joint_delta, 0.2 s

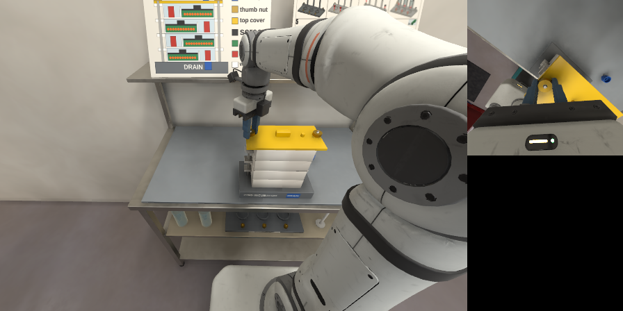R joints -16 -1 100 0 80 -30, 450 110 258, 0 0 -100, 72 -70 0, 27. Torso joints 386. Base. Head 1 43. Camera 6 152 572, 73 2 -68, 2 -100 0

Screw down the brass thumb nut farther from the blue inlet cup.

R499500499499501796473 B500500500
